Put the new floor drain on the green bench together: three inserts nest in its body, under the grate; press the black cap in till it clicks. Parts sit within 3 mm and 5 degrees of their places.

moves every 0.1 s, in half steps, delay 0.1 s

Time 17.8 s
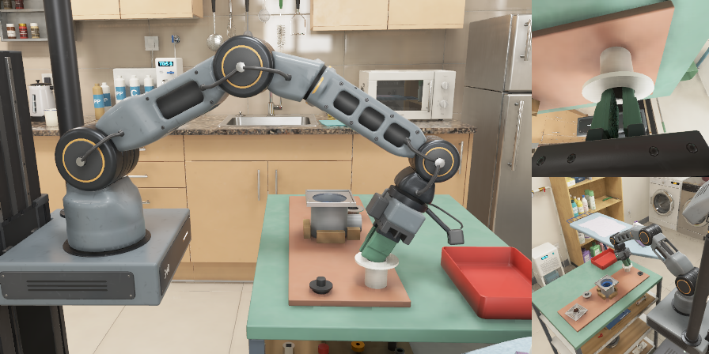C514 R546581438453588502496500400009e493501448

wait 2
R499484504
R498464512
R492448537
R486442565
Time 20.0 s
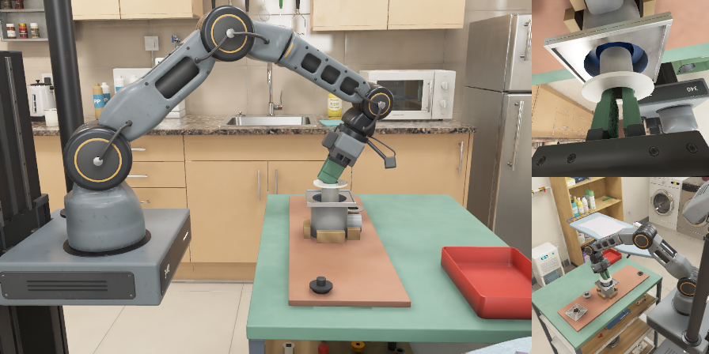C514 R533563499453588502496500400009e482487475

hold
hold
R498512500
R498526500
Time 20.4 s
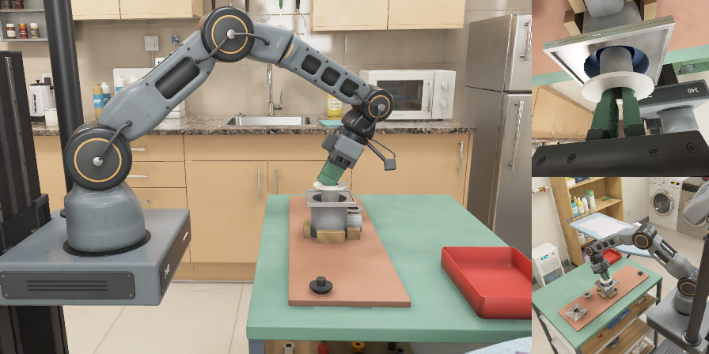C514 R533564499453588502496500400009e482487475

R498532500
R498528500
R500522500
R500514500
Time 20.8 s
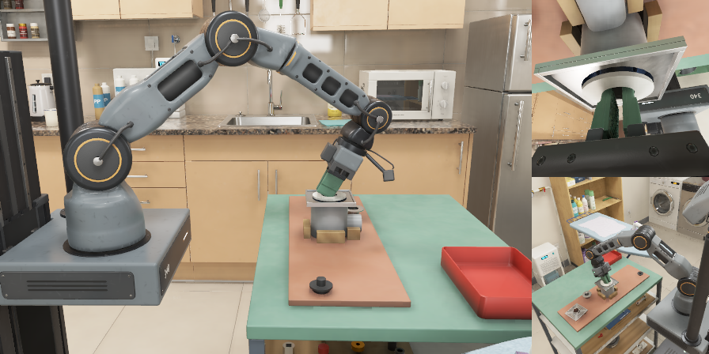C514 R533571499453588502496500400009e483489476

R500506498
hold
hold
hold
R500506500
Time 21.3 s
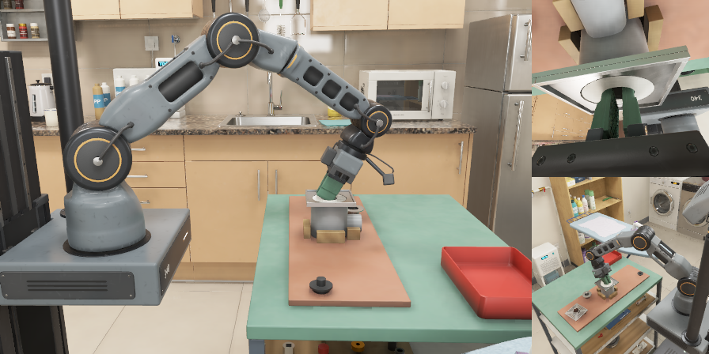C514 R533572499453588502496500400009e484490476

R500514500
R500516500
R500514500
R500510500
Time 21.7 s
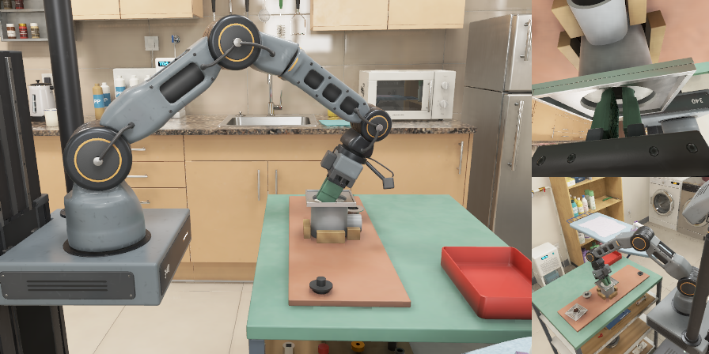C514 R533575499453588502496500400009e485491476

R500508500
hold
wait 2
R500500500500500500495
R500500500500500500495
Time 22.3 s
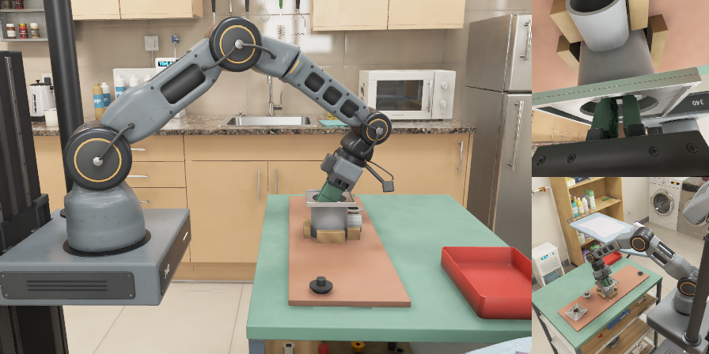C514 R533576499453588502496500400009e485491476

R500500500500500500495
R500500500500500500495
hold
hold
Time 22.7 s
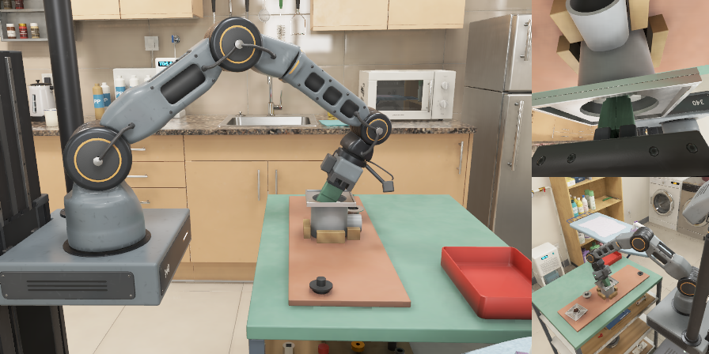C514 R533576499453588502496500400000e485491476

hold
hold
hold
hold
R500482500
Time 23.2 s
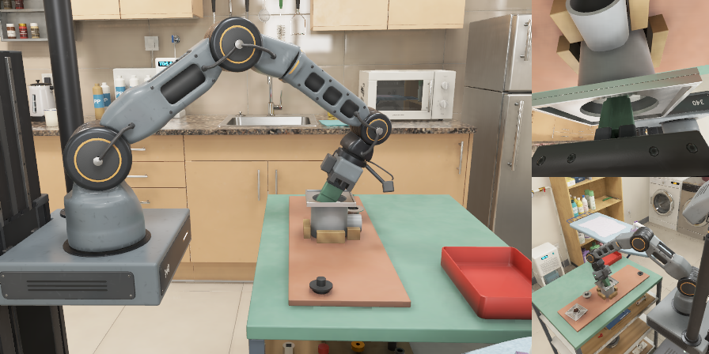C514 R533576499453588502496500400000e485491476

R502464502
R508452511501494494500
R517450523502488488528
R529462537505482483500
